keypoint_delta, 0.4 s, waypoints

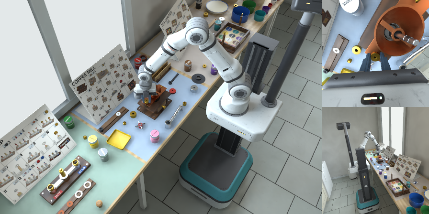R -82 1287 1069, 0 100 0, 100 0 7, 24. Base. Camera 1410, 0 78 62, 100 0 0

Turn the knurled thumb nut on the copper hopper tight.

R500500499519500529481500471
